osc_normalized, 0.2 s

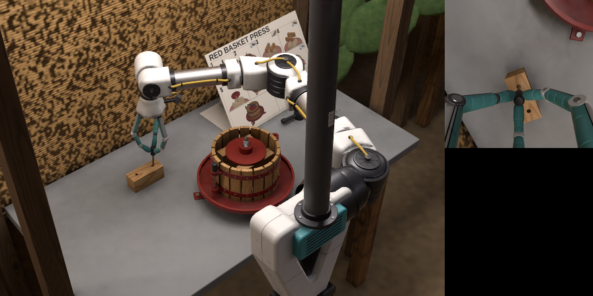R 689 -38 122, 4 4 -100, -65 76 0, 11, tips 0 -12 199, 11 6 199, -10 6 199. Base. Camera -600 707 1422, 59 -46 -66, -63 -78 -1

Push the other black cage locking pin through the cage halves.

[-0.004, -0.004, 0.073, 0.000, 0.000, 0.000, 1.00, 0.000, -0.006, 0.001, 0.000, 0.000, 0.000, 0.000, 0.000, 0.000, 0.000, 0.000, 0.000]
